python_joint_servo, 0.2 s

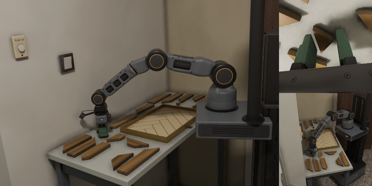R joints -9 68 59 0 54 -9, 648 89 24, 0 0 -100, 30 -95 0, 36. Torso joints 533. Base. Camera 145 1382 602, 22 -94 -27, -98 -21 -7
arm.servo_j([-0.150, 1.182, 1.023, 0.000, 0.940, -0.154])
arm.gripper.move(0.036)
torso.move(0.533)
base.move(0.000, 0.000, 0.000)

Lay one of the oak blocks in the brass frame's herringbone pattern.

arm.servo_j([-0.150, 1.181, 1.023, 0.000, 0.940, -0.155])
arm.gripper.move(0.016)
